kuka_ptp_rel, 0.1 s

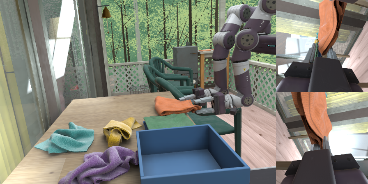R joints -23 85 43 56 20 -87 -89, 533 -70 10, 99 6 -13, 13 1 99, 10. L joints -26 78 58 52 23 -93 -87, 496 78 24, 100 -4 -9, -9 1 -100, 42. Torso joints 800. Base. Camera 810 1018 373, -4 -97 -26, -100 6 -8

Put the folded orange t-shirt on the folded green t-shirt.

R: PTP_REL {A1 0.01, A2 0.18, A3 -0.12, A4 -0.15, A5 0.05, A6 0.15, A7 -0.10}
R: GRIP(4.9)
L: PTP_REL {A1 -0.21, A2 0.58, A3 -0.29, A4 -0.56, A5 0.24, A6 -0.24, A7 -0.16}
